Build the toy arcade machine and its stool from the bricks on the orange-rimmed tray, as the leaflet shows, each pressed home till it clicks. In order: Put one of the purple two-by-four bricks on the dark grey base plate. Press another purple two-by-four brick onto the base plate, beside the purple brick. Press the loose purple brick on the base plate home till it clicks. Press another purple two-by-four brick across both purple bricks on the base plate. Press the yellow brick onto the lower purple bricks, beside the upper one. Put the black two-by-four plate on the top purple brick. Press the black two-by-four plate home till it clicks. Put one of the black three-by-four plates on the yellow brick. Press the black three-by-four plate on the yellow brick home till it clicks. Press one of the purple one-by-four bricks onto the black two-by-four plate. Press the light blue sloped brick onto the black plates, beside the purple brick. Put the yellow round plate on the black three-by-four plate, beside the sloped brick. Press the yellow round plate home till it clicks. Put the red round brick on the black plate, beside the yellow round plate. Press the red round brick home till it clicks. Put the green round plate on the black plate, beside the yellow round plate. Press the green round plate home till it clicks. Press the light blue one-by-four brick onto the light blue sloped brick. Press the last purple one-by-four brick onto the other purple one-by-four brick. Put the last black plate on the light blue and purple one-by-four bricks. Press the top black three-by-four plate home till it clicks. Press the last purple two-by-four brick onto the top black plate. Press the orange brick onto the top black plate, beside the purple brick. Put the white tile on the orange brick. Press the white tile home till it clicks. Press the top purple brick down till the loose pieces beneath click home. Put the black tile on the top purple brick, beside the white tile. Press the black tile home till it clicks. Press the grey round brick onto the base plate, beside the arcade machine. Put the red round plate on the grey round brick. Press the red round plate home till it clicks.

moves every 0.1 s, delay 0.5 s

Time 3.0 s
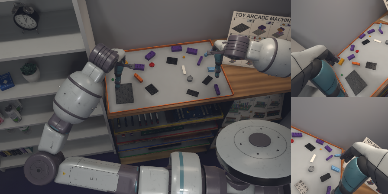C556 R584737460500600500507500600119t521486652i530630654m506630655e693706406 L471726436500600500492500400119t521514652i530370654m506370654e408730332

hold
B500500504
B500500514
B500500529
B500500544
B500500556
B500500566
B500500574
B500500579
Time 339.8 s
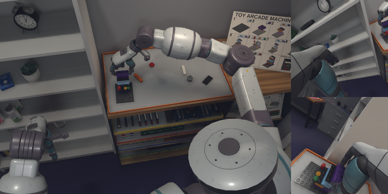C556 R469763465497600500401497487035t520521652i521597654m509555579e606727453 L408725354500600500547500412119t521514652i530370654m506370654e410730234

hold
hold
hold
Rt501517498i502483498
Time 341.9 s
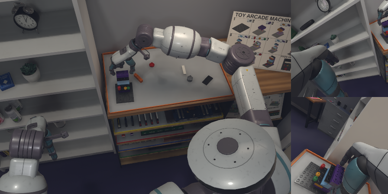C556 R469760465497600500401497487046t521512653i521603654m509554592e606724453 L407726355500600500547500412119t521514652i530370654m506370654e410730234

R513510509501519501500e520490498
R514512508500519500500
R513508510500519501500
R515514508500520500500
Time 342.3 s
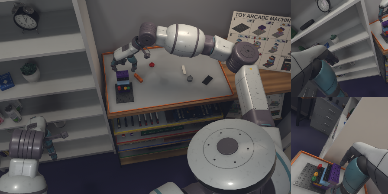C556 R473758468498600500400498507044t521513653i521603654m509554592e613720453 L408726355500600500547500412119t521514652i530370654m506370654e410730234

R514512509501520500500
R513511509501519499500e507492498
R513512509501518499500
R513510508501517500500
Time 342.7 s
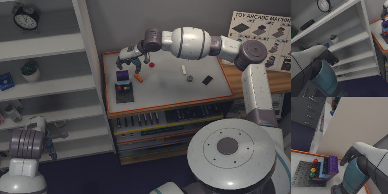C556 R478762471497600501406497533044t521514653i521602654m509554592e619717452 L407725355500600500547500412119t521514652i530370654m506370654e410730234

R511509507500516500500
R509508506500513500500
R506507504500510499500
R505505503501507499500
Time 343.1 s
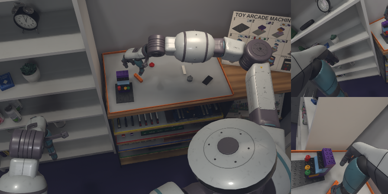C556 R484768475498600502418497557044t521514653i521602654m509554592e623715452 L408726355500600500547500412119t521514652i530370654m506370654e410730234

R503502502501504499500
hold
R500500500
hold
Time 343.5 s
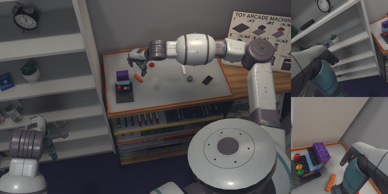C556 R488771478497600502432497573044t521514653i521602654m509554592e624716452 L408726355500600500547500412119t521514652i530370654m506370654e410730234

hold
R499509498
R498518497e498505501
R498526497499500500500e497510502
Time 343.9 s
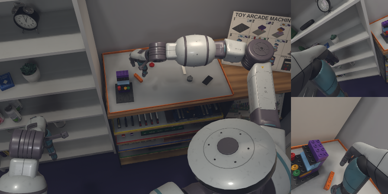C556 R489772479499600503435497576044t521514653i521602654m509554592e624716452 L407726355500600500547500412119t521514652i530370654m506370654e410730234

R498525498e499511502
R500524499e499512502
R500518500e500507501
R500512500
R500509500
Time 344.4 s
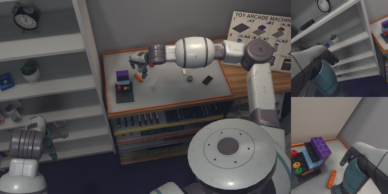C556 R489778478498600503435497576044t521514653i521602654m509554592e623718452 L407726355500600500547500412119t521514652i530370654m506370654e410730234

R500505500
hold
hold
Rt500502500i500498500
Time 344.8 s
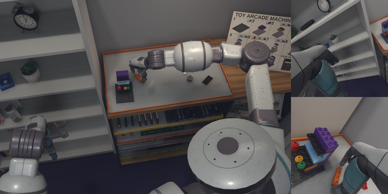C556 R488786477498600502435498576044t521514653i521602654m509554592e623721453 L408725355500600500547500412119t521514652i530370654m506370654e410730234

Rt500505500i500494500
Rt500509500i500491500
Rt500511500i501490500
Rt500507500i501494500m500500499
Rt502518498i503483498m500500497
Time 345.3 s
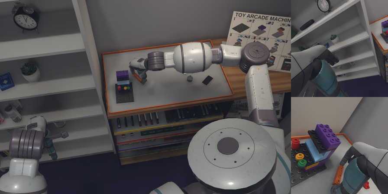C556 R488787477498600502435497576044t521514653i521602654m509554592e623722453 L408726355500600500547500412119t521514652i530370654m506370654e410730234

Rt502529494i504471494m500499496
Rt503530494i504470494m500500496
Rt502531493i504468493m500500496
Rm500500496
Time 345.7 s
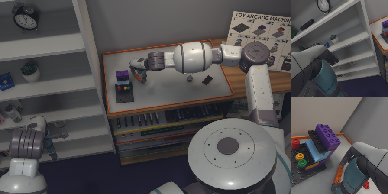C556 R488787477498600502435497576037t521518653i521598655m509554592e623722453 L407726355500600500547500412119t521514652i530370654m506370654e410730234

Rm500500496
Rt503531494m500500496
hold
Rm500500496
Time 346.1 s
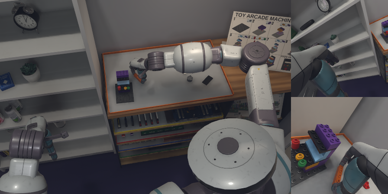C556 R488787477498600502435497576035t521520653i522597654m509554587e623722453 L407726355500600500547500412119t521514652i530370654m506370654e410730234

R500496500
R500487500
R496478502500497501500m500502498
R488471505500491501500e494489499
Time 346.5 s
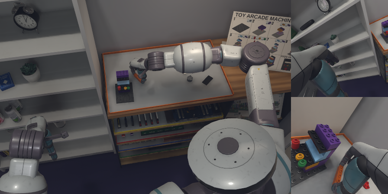C556 R488787477498600502435497576035t521520653i521597654m509554583e623722453 L407726355500600500547500412119t521514652i530370654m506370654e410730234

R481470508500486500500e488489499
R476471510500482500500e485490499
R474472509500481500500e481496500
R475475507500480500500e481499500
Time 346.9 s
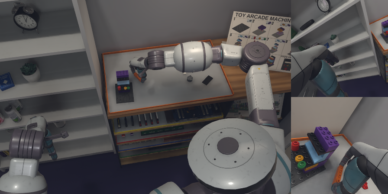C556 R488782478498600502435497576035t521520653i521597654m509554579e623720452 L407726355500600500547500412119t521514652i530370654m506370654e410730234

R478477502500480500500e483501500
R481474498500480501500e484500500
R486476490500481501500e487501500
R490476483500481501500e490500500
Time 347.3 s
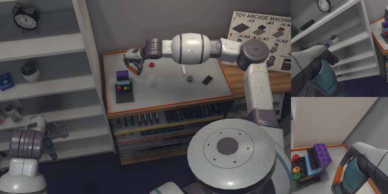C556 R479770481498600502419497559036t521520653i521597654m509556578e617717452 L407725355500600500547500412119t521514652i530370654m506370654e410730234

R493474477500480500500e493497499
R496476470499480500500
R498478467499481500500
R500483467499482500500
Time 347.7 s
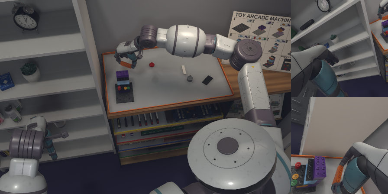C556 R472761480498600501406498534036t521520653i521597654m509556578e610717452 L407726355500600500547500412119t521514652i530370654m506370654e410730234

R501492470499484500500
R501503475499487500500e497505501
R501511483499491499500
R500514492
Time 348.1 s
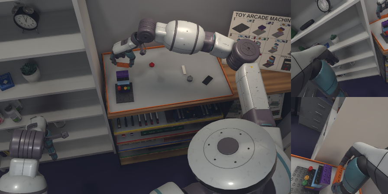C556 R469751469497600501400497508036t521520653i521597654m509556578e608716452 L407726355500600500547500412119t521514652i530370654m506370654e410730234

R500512497
R500506499500500500500
R501501500
hold
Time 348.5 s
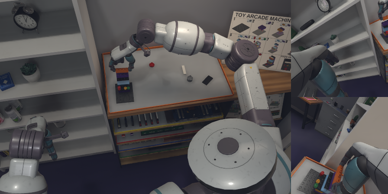C556 R469751459497600500401497489036t521520653i521597654m509556578e607718452 L407726355500600500547500412119t521514652i530370654m506370654e410730234

hold
R499506501
R499511502
R500514502
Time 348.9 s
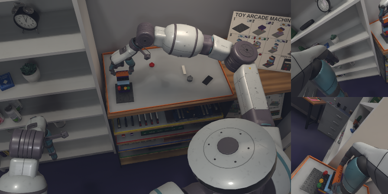C556 R469754458497600500401497488036t521520653i521597654m509556578e607720453 L407726355500600500547500412119t521514652i530370654m506370654e410730234

R500512502
R500511501
R500509500
R501507500
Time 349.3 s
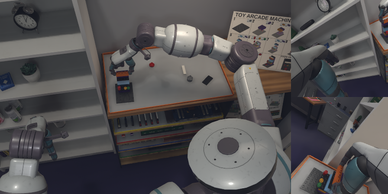C556 R469756459497600500401497488036t521520653i521597654m509556578e607721453 L407726355500600500547500412119t521514652i530370654m506370654e410730234

R501505500
R500503501
R499503501e498499500
R498503501e498499500
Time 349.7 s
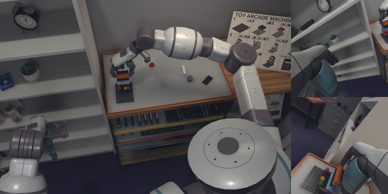C556 R469760459497600500401497488036t521520653i521597654m509556578e608724453 L407726355500600500547500412119t521514652i530370654m506370654e410730234

R499504500e499499500
R499506501
R500509501
R500513501
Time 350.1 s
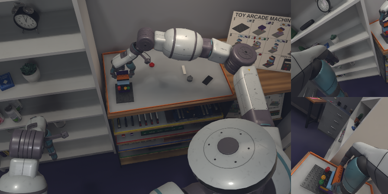C556 R470762459497600500401497488036t521520653i521597654m509556578e608724453 L408726355500600500547500412119t521514652i530370654m506370654e410730234

R499514501
R499513501
R499512501
R499507501
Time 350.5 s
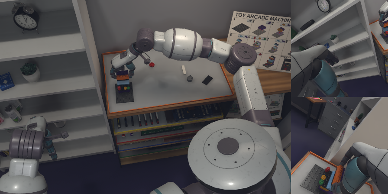C556 R469762459497600500401497488036t522519653i521597654m509556578e608724453 L408725355500600500547500412119t521514652i530370654m506370654e410730234

R499502501
R499501501
hold
hold
Rt501526495i504474495
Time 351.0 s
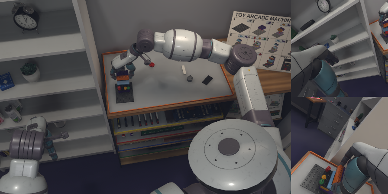C556 R469763459497600500401497488036t521520653i521597654m509556578e608725453 L408725355500600500547500412119t521514652i530370654m506370654e410730234

Rt501522497i503480498m500500501
Rt500505502i501495502m500499504
Rt500486502i500515502m500498509
Rt500476500i500531498m500500509
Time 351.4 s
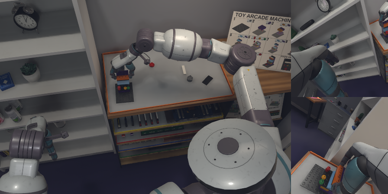C556 R469763459497600500401497488037t522519653i522597654m509556578e608725453 L408725355500600500547500412119t521514652i530370654m506370654e410730234

R500503501t500474498m500500508
Rm500500507
Rt500488497i500506498
hold
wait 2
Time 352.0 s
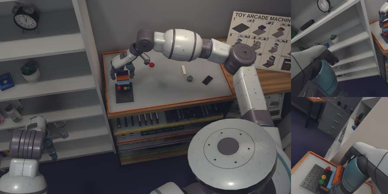C556 R469763460497600500401497488064t522503655i522619656m509555587e608725453 L407726355500600500547500412119t521514652i530370654m506370654e410730234

R500499500t500502501i500495502
R500492500t500506502i500494502
R501484500e499491499
R508478504e505489499
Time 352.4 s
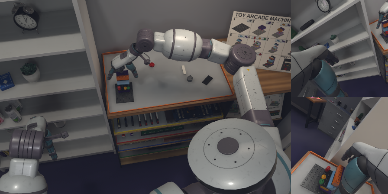C556 R469763460497600500401497488084t522487652i522629653m509554593e608725453 L408726355500600500547500412119t521514652i530370654m506370654e410730234

R519478508t500502500i500497500e516489499
R533485515t500505500i500494500e530496500
R543495519t500508500i500492500e539501500
R548506522t499510500i499491500
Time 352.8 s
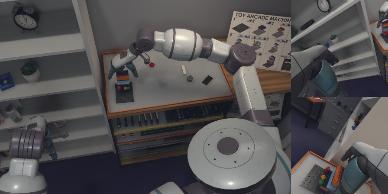C556 R469760460497600500401497488078t522491653i522624654m509554593e608724453 L407726355500600500547500412119t521514652i530370654m506370654e410730234

R547507522t499510500i499490500
R547510521t500511500i500489500e541511497
R547510521t500509498i500489494e542510495
R548511521t501510493i502489488e540510494
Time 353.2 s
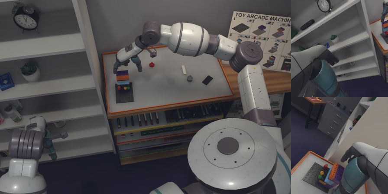C556 R481755464497600500401497488069t522497653i522618655m509554593e618722453 L407726355500600500547500412119t521514652i530370654m506370654e410730234

R547511521499500500500t501510487i502491484e538510493
R547511521t503510483i503492486e536508492
R547510521t502507486i502491492
R547511521t501507492i502490497
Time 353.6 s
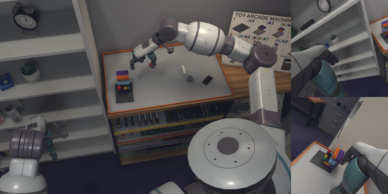C556 R500758473497600500401497488049t521510653i522603654m509554593e635726451 L407726355500600500547500412119t521514652i530370654m506370654e410730234

R547511521t500508497i501490499
R547512521t500510499i501490500e532506488
R546513520i500495500e530506488
R543512519t500506500i501496500e527505488
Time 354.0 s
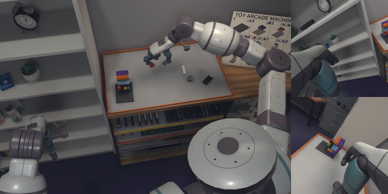C556 R519762481496600500401496488029t524523636i525591636m509554593e650730448 L407726355500600500547500412119t521514652i530370654m506370654e410730234

R538512517t500507500i500498500e523506489
R531511515t500497499i500497499m500500499
R524512511t500503498i501492497m500500497
R516511507t500499500i500499500m499500500
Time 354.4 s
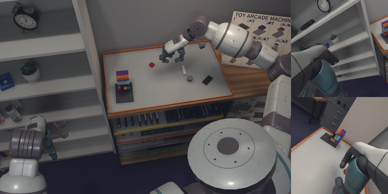C556 R538767489496600500401496488014t524533633i526579635m509554593e663733443 L407726355500600500547500412119t521514652i530370654m506370654e410730234

R509508504t500502501m500500501
R504506502t500502501i499504502
Rt500503499i500498499m500500499
Rt501509496i502492496m500500496
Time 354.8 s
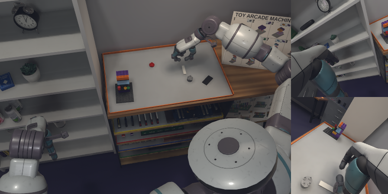C556 R551772494496600500401496488009t524535632i527575634m509554592e670736439 L408726355500600500547500412119t521514652i530370654m506370654e410730234

R500499500t500502500i500501500m500500501
Rm500500502
R500504499
R501512498501501501500
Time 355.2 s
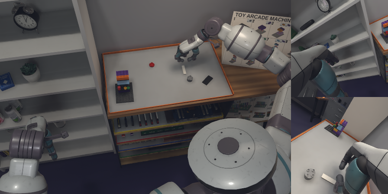C556 R554774495496600500401496488006t524538633i526576635m509554593e672737438 L407726355500600500547500412119t521514652i530370654m506370654e410730234

R501521496
R501526495t500499500
R500528496e505506497
R501525498
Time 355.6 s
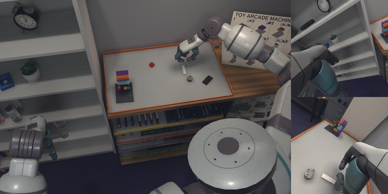C556 R554774495496600500401496488004t524541633i527576635m509554593e672737438 L407726355500600500547500412119t521514652i530370654m506370654e410730234

R500521499
R500518499
R500514500
R501509500
